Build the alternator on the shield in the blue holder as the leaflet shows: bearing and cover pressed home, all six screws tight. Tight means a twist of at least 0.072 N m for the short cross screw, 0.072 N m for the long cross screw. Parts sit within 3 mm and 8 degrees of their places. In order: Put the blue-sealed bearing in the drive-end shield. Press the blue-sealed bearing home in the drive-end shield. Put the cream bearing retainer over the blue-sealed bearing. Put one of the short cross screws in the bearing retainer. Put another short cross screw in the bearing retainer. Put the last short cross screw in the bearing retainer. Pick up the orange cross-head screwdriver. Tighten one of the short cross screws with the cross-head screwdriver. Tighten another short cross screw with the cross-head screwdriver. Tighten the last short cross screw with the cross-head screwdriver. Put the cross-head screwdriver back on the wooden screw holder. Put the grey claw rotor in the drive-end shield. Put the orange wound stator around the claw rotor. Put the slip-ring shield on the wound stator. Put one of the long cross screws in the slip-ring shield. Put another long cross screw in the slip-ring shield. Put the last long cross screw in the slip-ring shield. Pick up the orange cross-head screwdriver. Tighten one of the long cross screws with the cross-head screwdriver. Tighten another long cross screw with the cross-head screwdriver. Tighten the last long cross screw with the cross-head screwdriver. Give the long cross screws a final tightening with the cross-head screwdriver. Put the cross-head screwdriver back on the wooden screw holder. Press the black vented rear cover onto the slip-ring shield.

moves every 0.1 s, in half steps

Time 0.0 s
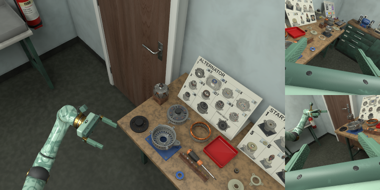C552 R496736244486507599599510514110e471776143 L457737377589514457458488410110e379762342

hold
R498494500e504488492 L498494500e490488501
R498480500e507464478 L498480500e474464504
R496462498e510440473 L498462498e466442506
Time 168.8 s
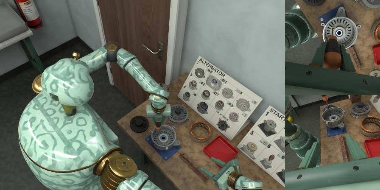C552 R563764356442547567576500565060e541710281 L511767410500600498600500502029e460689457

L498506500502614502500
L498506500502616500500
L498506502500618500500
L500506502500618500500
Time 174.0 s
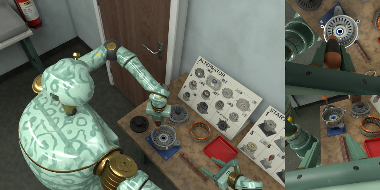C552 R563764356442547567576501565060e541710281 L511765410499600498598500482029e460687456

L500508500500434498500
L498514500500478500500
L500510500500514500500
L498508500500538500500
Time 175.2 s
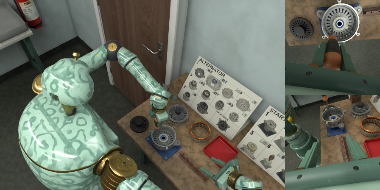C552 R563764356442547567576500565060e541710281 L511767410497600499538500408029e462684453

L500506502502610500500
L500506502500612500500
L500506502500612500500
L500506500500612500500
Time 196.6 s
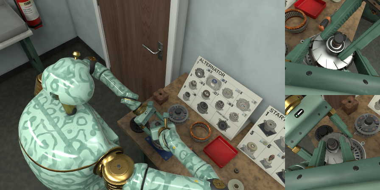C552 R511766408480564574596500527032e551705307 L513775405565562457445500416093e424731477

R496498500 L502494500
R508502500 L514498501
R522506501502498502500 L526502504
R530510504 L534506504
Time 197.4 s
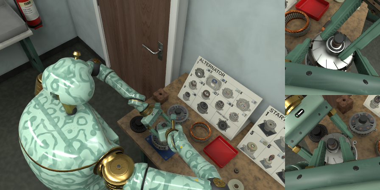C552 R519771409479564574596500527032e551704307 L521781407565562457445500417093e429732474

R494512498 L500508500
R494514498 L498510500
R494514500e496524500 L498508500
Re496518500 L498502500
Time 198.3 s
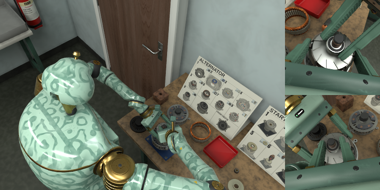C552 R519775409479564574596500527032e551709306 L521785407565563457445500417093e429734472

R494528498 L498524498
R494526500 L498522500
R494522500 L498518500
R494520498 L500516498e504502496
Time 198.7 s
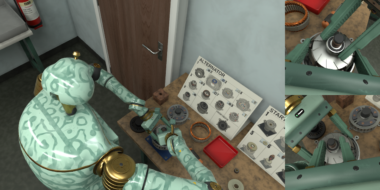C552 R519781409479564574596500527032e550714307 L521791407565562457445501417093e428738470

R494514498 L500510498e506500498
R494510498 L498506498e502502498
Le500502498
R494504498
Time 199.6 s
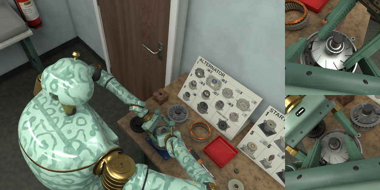C552 R518785409479564574596500527052e549716308 L522793407566562457445501417110e429738470

R498502500500500500500
hold
hold
L498500500
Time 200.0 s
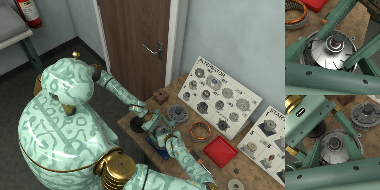C552 R518785409479563574596500527052e549717307 L521794407566562457445500417110e429738470

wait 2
R503486488 L490486507
R507468478 L479470515
R510450475498500498500 L469456522
R513442477494498498500 L462452530500500498497
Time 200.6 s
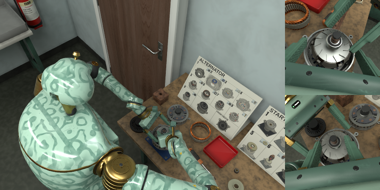C552 R520779405480564574596500527052e550711303 L517789409566562457445500416110e425735474

R527444486490498497500 L455450547498500496507
R542452497488498497504e509422511 L448450563496498494488
R558474506484498495500e507442520 L446452571495496492500
R571496512480498493500e506468530 L443456573493496492484
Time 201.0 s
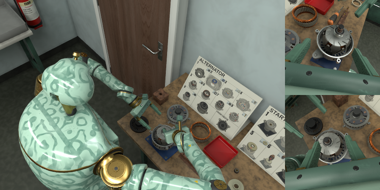C552 R526770404480569570596500528056e551697304 L508779420569559457446501416095e410727483

R583516519476496493500e507486547 L445456573493496492500
R587532523474496492500e509500557 L448460571493496490488
R571532520478496493500e507502555 L456468559495498492500
R551528515484496493500e503504544 L465478546496498494500
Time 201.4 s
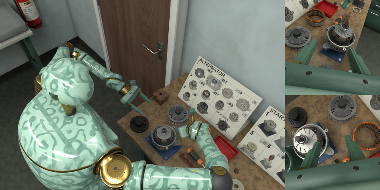C552 R543775408481581556595501531056e553696315 L496771435574552457449501414071e394715489

R545522513486498493500 L474478536496498494500
R543528511486498495500 L474480534496498494488
R557540516482498493500 L465474554496496494500e505388508
R575552523479498491500 L451464573495496492495
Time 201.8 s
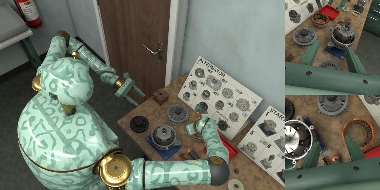C552 R555782411484588545594500533056e553698325 L489765446578546458452501412059e393696491

R575556527479498491500 L443460579493496492500
R569550526483498491500 L443460575493498492500
R551540519488498493500 L441468573494498494500
R535528512492500496500 L446470571496498496500
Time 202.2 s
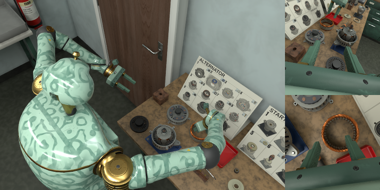C552 R568792416486593534594501535056e550707341 L479757461582539458454500411054e375690488

R520516505 L458476560498498496500
L471484542
L485492523
hold
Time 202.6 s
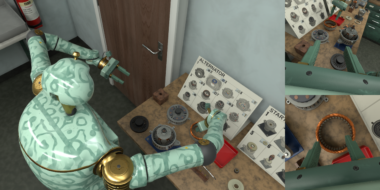C552 R572795418487594532594501535056e549709344 L470753472583536458455500411054e365692484

L500498500
hold
R500500500
R500510508
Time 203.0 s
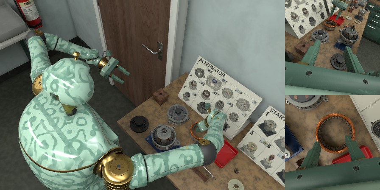C552 R572795418488594532594500535056e549709344 L470752472583536458455500411054e365692484

R499524516
R499532520
R499532518
R499530512
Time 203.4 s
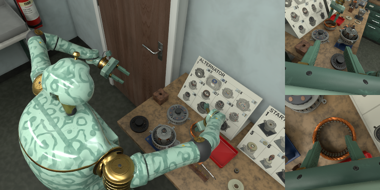C552 R572801421488594532594500535056e545715350 L470752472583536458455500411054e365692484

R500526506
R500524502
R500524500
R500514500
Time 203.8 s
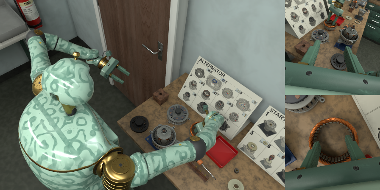C552 R572807422488594532594500535056e542720353 L470752472583536458455500411054e365692484

R500504500500500500540
R500498498500500500540
R498500498500500500537
hold
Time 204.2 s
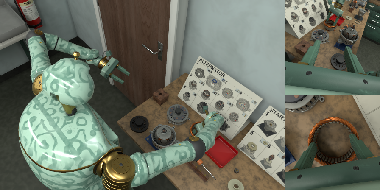C552 R572808422487594532594501535076e542721353 L470752472583536458455500411054e365692484

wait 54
R498496500
R498478500
R498454500
R500422500
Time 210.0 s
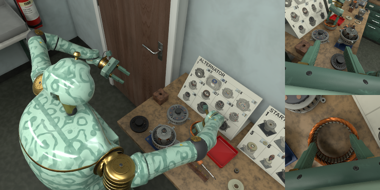C552 R571804422487594532594501535076e544717352 L471752472583536458455500411054e365692484

R494406498
R488402495
R482402495e520422469
R472404492
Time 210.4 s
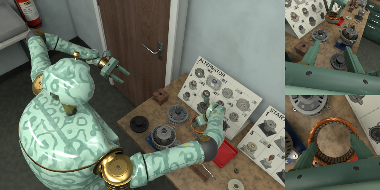C552 R569786421488594531594501535077e549702345 L470752472583536458455500411054e365692484

R464408492
R453414487502500500500
R445420485
R435430484
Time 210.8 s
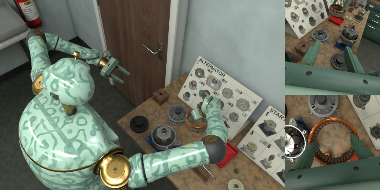C552 R560769419488594531594500535077e551688337 L470752472583536458455500411054e365692484

R427442481
R417456479
R413468477502500500500
R411480476e493462488
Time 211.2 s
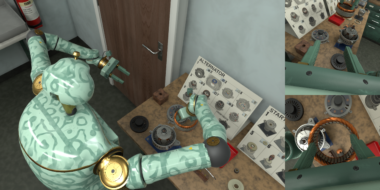C552 R545761415488594531594500535078e551679331 L470752472583536458455500411054e365692484

R411490476e492468498
R411502476
R415514477
R435524482500498502500e504514506
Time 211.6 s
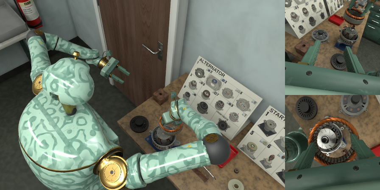C552 R524762410489594532594499535079e549675332 L470752472583536458455500411054e365692484

R459530487e508532504
R482530493e506532506
R494526496
R498514498
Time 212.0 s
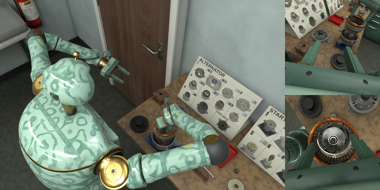C552 R519770408488594532594500535079e551681334 L471752472583536458455500411054e365692484

hold
hold
hold
hold
hold
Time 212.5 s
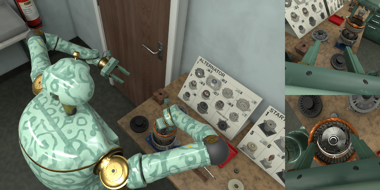C552 R519771408488594531594500535080e551682334 L470752472583536458455500411054e365692484

hold
hold
hold
hold
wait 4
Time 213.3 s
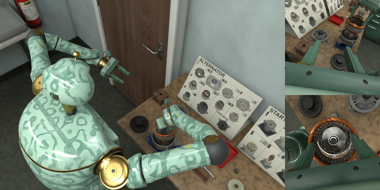C552 R519771408488594531594500535081e551682334 L470752472583536458455500411054e365692484

R496506502
R494520504
R494526502
R498524500
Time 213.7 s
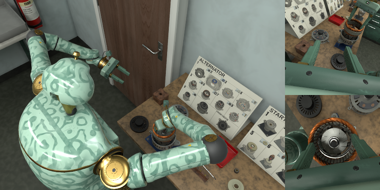C552 R518776409488594531594500535082e551685336 L470752472583536458455500411054e365692484

R498524496
R498524496
R498524498e504530494
R498522498e504530492
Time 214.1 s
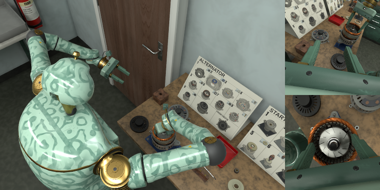C552 R518783409488594531594500535083e551691337 L470752472583536458455500411054e365692484

R500516498
R498512498
hold
R498496498
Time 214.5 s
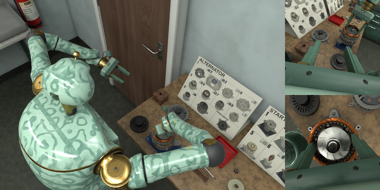C552 R519786409488594532594500535083e551694337 L470752472583536458455500411054e365692484

hold
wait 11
R498494498500500500490
R498494498500500500490
R498494496500500500490
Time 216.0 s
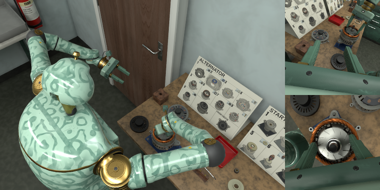C552 R518785409488594532594500535073e551694337 L470752472583536458455500411054e365692484

hold
L500500500
R500500500
hold
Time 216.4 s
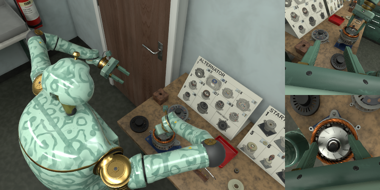C552 R518785409488594532594500535069e551694337 L470753472583536458455500411054e365692484

hold
hold
R500482498
R500462498
R500448500
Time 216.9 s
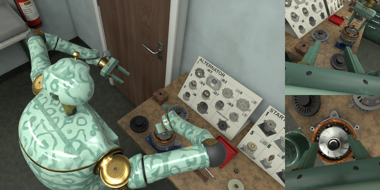C552 R518782408488594532594500535069e552692336 L470752472583536458455500411054e365692484

R500444502502500500500
R507446510506500502500
R513452519508500504503
R522470529510500505500
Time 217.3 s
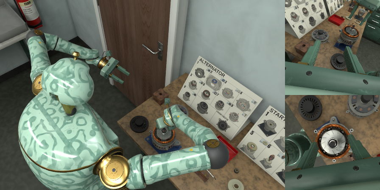C552 R520770411487593535594500535070e552686332 L470752472583536458455500411054e365692484

R530494538512500505495
R539518550518500507500
R546534561525500510495
R548546565529498510500
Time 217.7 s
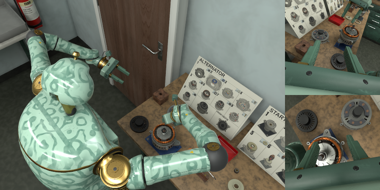C552 R526772420483588544594501535062e552694332 L470752472583536458455500411054e365692484

R548554565531498510500
R546558563531500512500
R546560561529502510500
R543558555526502508500
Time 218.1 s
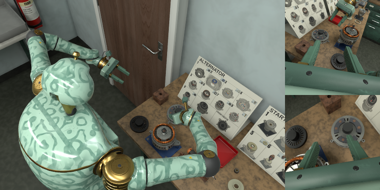C552 R538785435475573564593501536062e550714335 L470752472583536458455500411054e365692484

R537554546520500505503
R528542532514502505500
R517528519508502502495
R507514508
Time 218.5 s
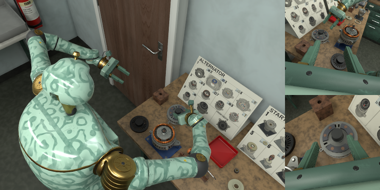C552 R545794443472565571593501535060e544729340 L470752472583536458455500411054e365692484

hold
hold
hold
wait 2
R497512514
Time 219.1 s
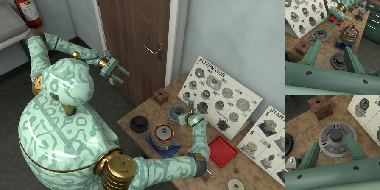C552 R545794443473564571594500535060e543729340 L470752472583536458455500411054e365692484

R496526528
R494532536
R496530534
R494526528
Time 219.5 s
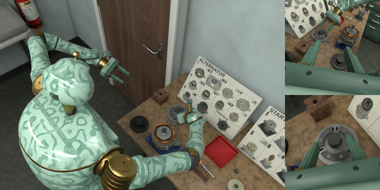C552 R544801450472564571593501536060e537734349 L470753472583536458455500411054e365692484

R495522522
R495520520
R493518518
R495510510
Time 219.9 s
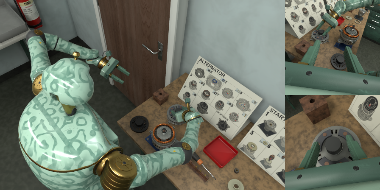C552 R543805454473564572594500535060e531737357 L470752472583536458455500411054e365692484

hold
hold
hold
R500500500
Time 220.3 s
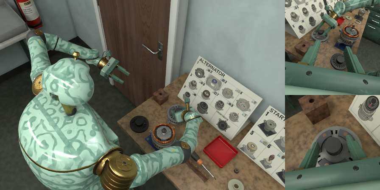C552 R543806455473564572594500535060e531737357 L470752472583536458455500411054e365692484

R500500500500500500460
R498500500500500500460
R500498498500500500460
R498498500500500500490
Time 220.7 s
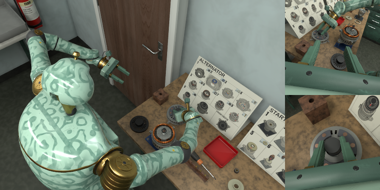C552 R543806455473564572594500535034e531737357 L470752472583536458455500411054e365692484

R500498500500500500490
R500498500500500500490
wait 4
R498476498500496500500
R498452498500494500500
